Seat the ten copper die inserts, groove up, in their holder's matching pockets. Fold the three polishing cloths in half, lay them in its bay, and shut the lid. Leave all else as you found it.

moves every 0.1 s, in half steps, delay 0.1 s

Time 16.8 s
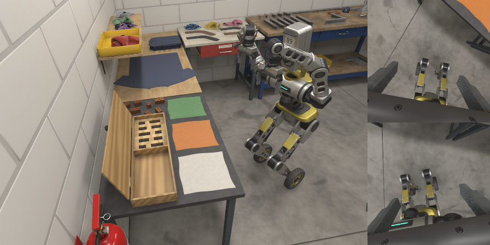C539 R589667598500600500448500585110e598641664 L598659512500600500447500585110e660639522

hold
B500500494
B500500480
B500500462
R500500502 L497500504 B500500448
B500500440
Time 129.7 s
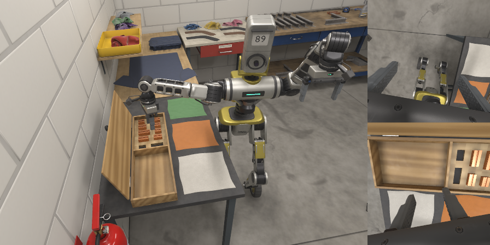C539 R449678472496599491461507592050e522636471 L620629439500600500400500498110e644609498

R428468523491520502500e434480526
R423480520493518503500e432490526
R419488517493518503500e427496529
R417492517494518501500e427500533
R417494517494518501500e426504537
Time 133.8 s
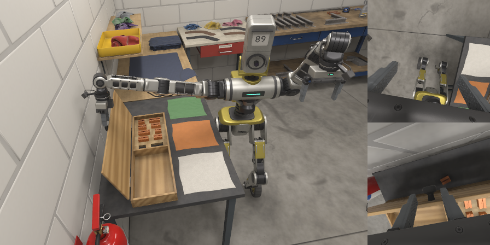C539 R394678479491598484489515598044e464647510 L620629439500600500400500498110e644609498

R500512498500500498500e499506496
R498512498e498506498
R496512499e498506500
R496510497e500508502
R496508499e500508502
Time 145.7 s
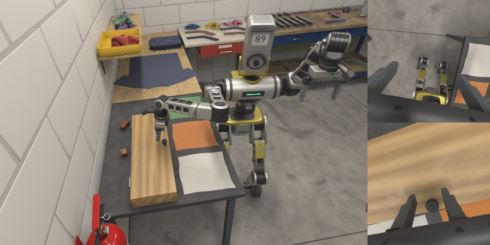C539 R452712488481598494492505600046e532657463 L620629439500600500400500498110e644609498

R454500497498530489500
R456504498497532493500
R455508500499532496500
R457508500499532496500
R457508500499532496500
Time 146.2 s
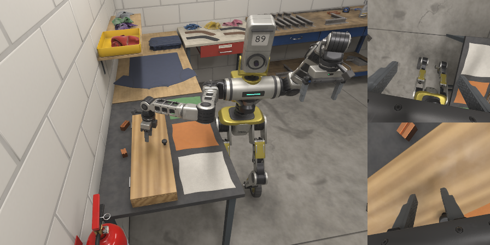C539 R439713487488599497524506597044e514658465 L620629439500600500400500498110e644609498

R458508498499532496500
R456510498499532496500
R455510500499532496500
R457508500499534496500
R457508500499534496500e454504518
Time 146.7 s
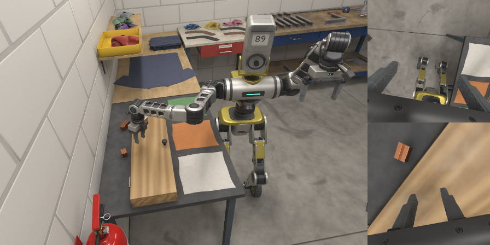C539 R428715487492600500550505586044e503660467 L620629439500600500400500498110e644609498

R458508498499532496500e454504520
R456508498499532496500e455504522
R458508498499532496500
R458508498499532496500
R457508500499532496500
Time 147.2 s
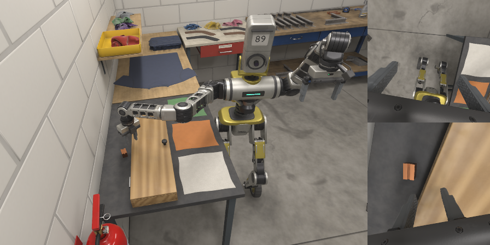C539 R416718487497600501574502567044e491662473 L620629439500600500400500498110e644609498

R455508500499532496500
R458510498499532496500
R464518497499528496500
R470528498498522498500
R482536499500514500500
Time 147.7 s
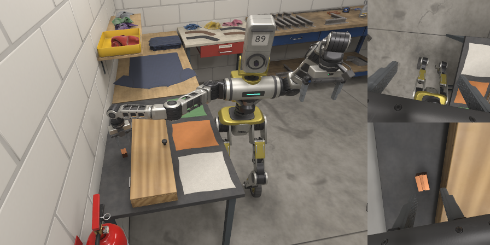C539 R405722487502600500591498542044e476666484 L620629439500600500400500498110e644609498

R494538499
R500524500500500500500
hold
hold
hold
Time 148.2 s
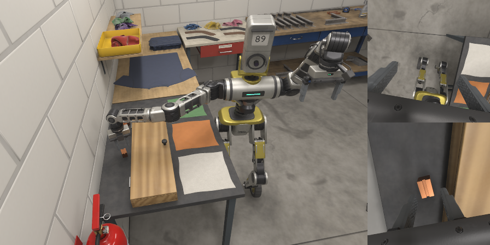C539 R404727487502600501592498540044e475669485 L620629439500600500400500498110e644609498

hold
hold
R498510500
R494522499500500502500
R492536499
R494542499500498502500
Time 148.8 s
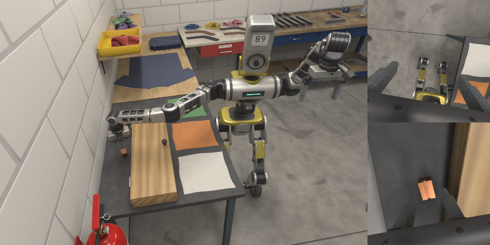C539 R403732486501600500592499540044e475672485 L620629439500600500400500498110e644609498

R496538501
R498528500e497504504
R500514500
hold
hold
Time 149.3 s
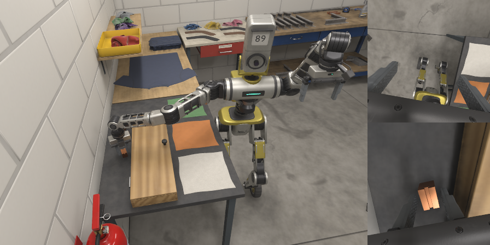C539 R403738486500600500591500541044e474673486 L620629439500600500400500498110e644608498

R500500500
R500500500500500500460
R500500500500500500460
R500500500500500500468
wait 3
R500482500
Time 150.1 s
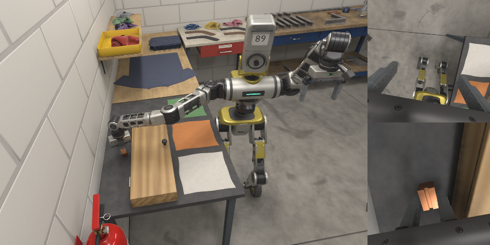C539 R403738486500600500591500541028e474674486 L620629439500600500400500498110e644608498

R500462500
R500436500
R502416500
R503414507
R505426515500496500500
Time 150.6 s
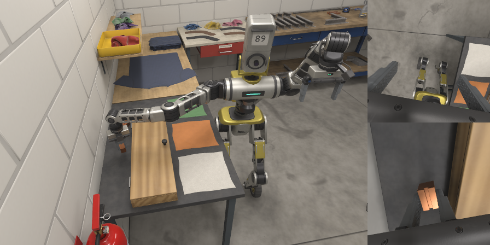C539 R403723487500600500591500541028e475666485 L620629439500600500400500498110e644608498

R513454539500484500500
R523480563500472500500e516478489
R528494579500468500500
R529498583500466500500
R527498584500466500500
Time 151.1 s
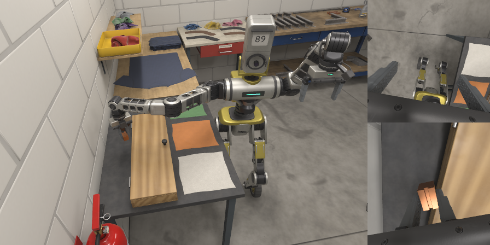C539 R408715501500600500581500559028e478661483 L620629439500600500400500498110e643609498

R529498583500466500500
R529498583502466500500
R529498583502466500500
R527498582500468498500e487488516
R527498582500468498500e484488519
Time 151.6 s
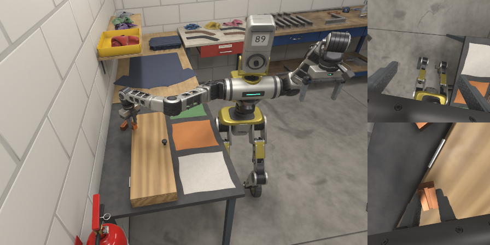C539 R416715524500600500559501581028e476659485 L620629439500600500400500498110e644609498

R529498583500466500500e481488523
R529498583500466500500
R530498581500466500500
R529498583502466500500
R529498583502466500500
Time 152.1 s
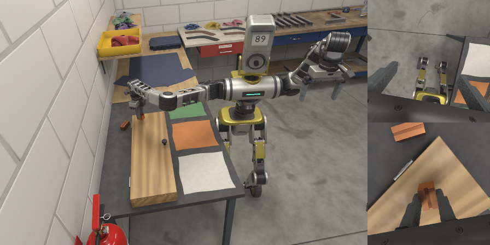C539 R424715546500600499531501595028e470656493 L620629439500600500400500498110e644609498

R527498582500466500500
R527498582500466500500
R529498583502468500500
R530498581502468500500
R526502576500468500500
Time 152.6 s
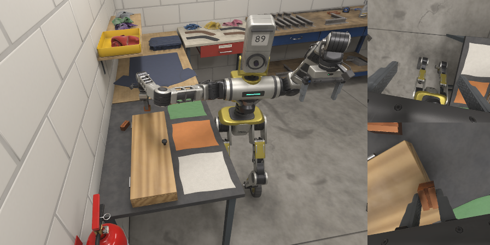C539 R431715566500600500504500600028e464657502 L620629439500600500400500498110e644609498

R520522559500476500500
R512548535500484500500
R505568515
R501576504
R502566500
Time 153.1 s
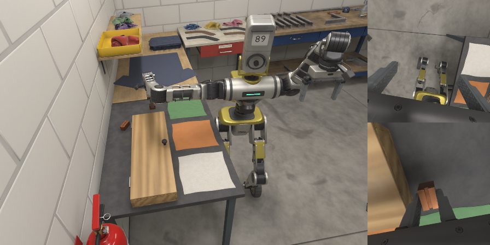C539 R436725579500600499485501599028e459660512 L620629439500600500400500498110e644609498

R500546498
R500526498
R500512500
R500506500
R500504500
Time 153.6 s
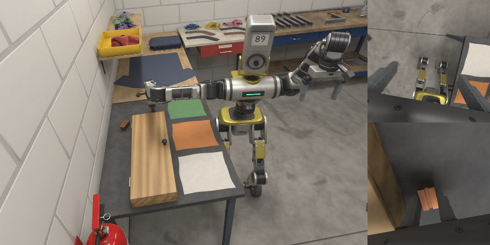C539 R436737579500600500485500599028e458661514 L620629439500600500400500498110e644609498

R500502500
R500500500
hold
hold
R500500500500500500510
R500500500500500500508
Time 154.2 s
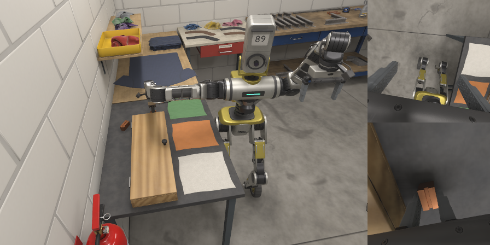C539 R436738579500600500485500599028e458661515 L620629439500600500400500498110e644609498

hold
hold
hold
hold
R500482500
R498462498500498500508
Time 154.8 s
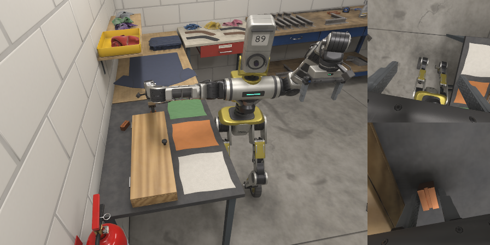C539 R436738579500600500485500599036e458661515 L620629439500600500400500498110e644609498

R491444494500494500500
R481438490500486500500
R468444484500476498500
R457456478500470498500
R452468473500466500500
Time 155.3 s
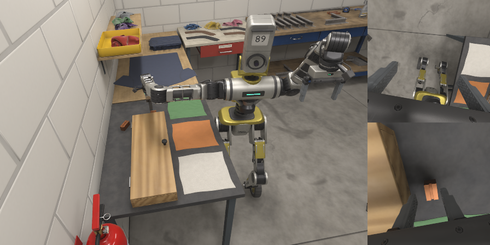C539 R432724577500600500475500597044e460659512 L620629439500600500400500498110e644609498

R451478470500466500500
R451488466500466500500
R450498464500466502500
R450502462500466502500
R450502462500466500500
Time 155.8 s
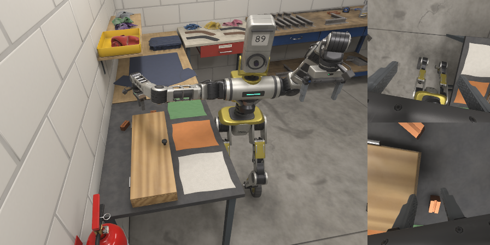C539 R418719569500600500446500584044e460659510 L620629439500600500400500498110e644609498

R450502462500466500500
R450502462500466500500
R450502462500466500500
R450502462500466502500
R450502462498466502500
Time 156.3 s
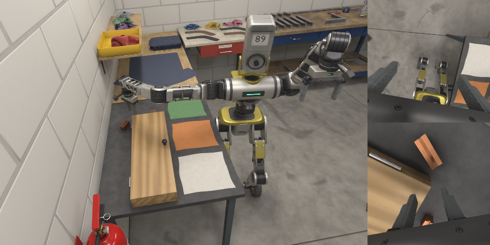C539 R405720559501600500422500562044e459660512 L620629439500600500400500498110e644609498

R450504462498468500500
R455514467500472500500
R464528475500476502500
R480554486500486502500
R493576495
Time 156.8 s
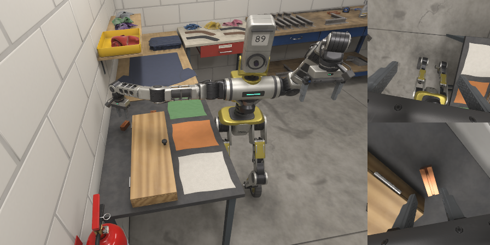C539 R392723550500600500407500538044e457663518 L620629439500600500400500498110e644609498

R498570500
R500550500500500500500
R502526500
hold
hold
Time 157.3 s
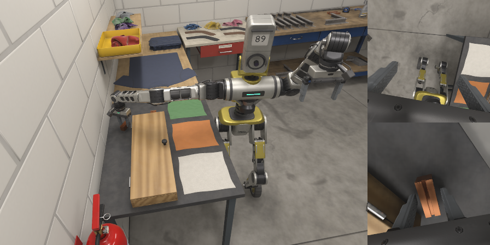C539 R392738549500600500407500536044e456667521 L620629439500600500400500498110e644609498

hold
R500500500500500500460
R500500500500500500460
R500500500500500500464
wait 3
R500484500
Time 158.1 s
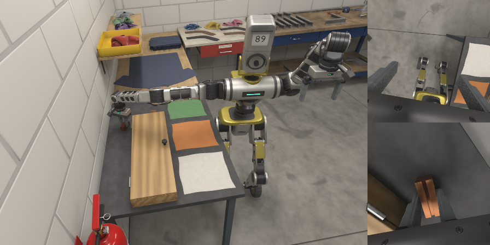C539 R392738549500600500407500536028e456667521 L620629439500600500400500498110e644609498

R500468502500502500500e503486496
R500464512500510500500
R501468525500520500500
R500480535500528500500
R499488538500530500500
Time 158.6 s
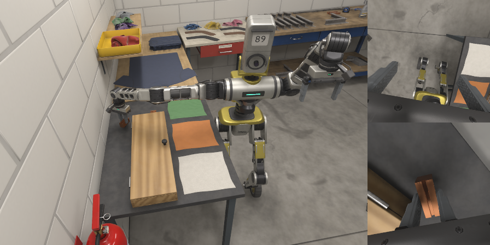C539 R392732552500600500410500543028e456666522 L620629439500600500400500498110e644609498

R500494541500532500500
R500494541502532500500
R500494541502532500500
R500494541500530500500
R500494541500530500500
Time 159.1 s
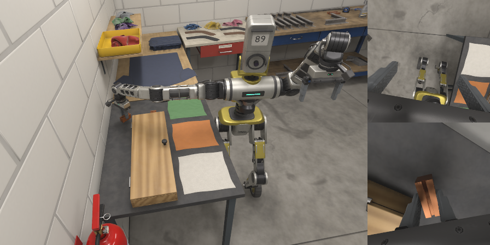C539 R391731564500600500428500570028e455669530 L620629439500600500400500498110e644609498

R503494539500532500500
R516494532500532502500
R534496525500532502500
R548496515500532500500
R560498515500532498500
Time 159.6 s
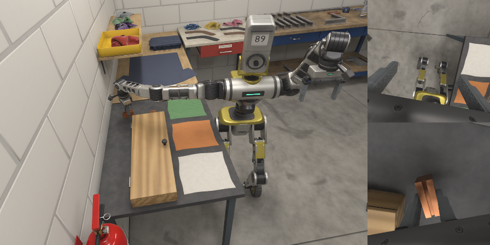C539 R395731572499600499450500586028e454669531 L620629439500600500400500498110e644609498

R564500514500530498500
R563500512500530500500
R559500511502532500500
R555506512500530498500
R535516509500518498500
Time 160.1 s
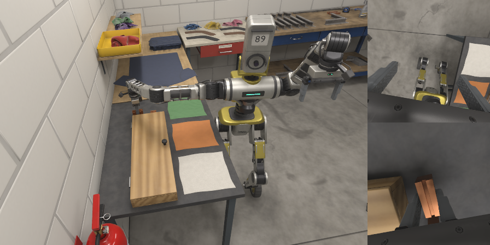C539 R411732575499600500477500597028e456665520 L620629439500600500400500498110e644609498

R514524503
R502520498
R502510500
R500504500
R500502500
